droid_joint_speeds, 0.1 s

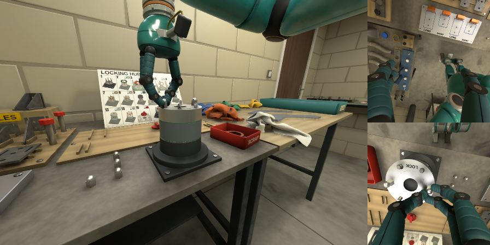R joints 98 74 -57 119 102 -98 -23, 418 -204 999, 0 0 -100, -4 100 0, 0, tips 0 -9 145, 12 12 147, -12 -2 142. L joints 27 135 19 85 -44 113 -72, 339 402 1263, 0 0 -100, 0 -100 0, 126, tips 0 75 145, 12 -74 147, -12 -74 147. Torso joints 434. Base. Head -40 15. Camera 175 -61 1019, 74 -62 -26, -64 -77 0

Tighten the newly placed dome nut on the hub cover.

[0.18, 0.09, -0.24, 0.00, 0.06, 0.12, 2.14, 1.00, 0.000, 0.000, 0.000, 0.000, 0.000, 0.000, 0.000, 0.000, 0.000, 0.01, 0.00, 0.00, -0.01, 0.00, 0.01, 0.00, 0.00, 0.000, 0.000, 0.000, 0.000, 0.000, 0.000, 0.000, 0.000, 0.000, -0.003, 0.000, 0.000, 0.00, 0.00, 0.00]
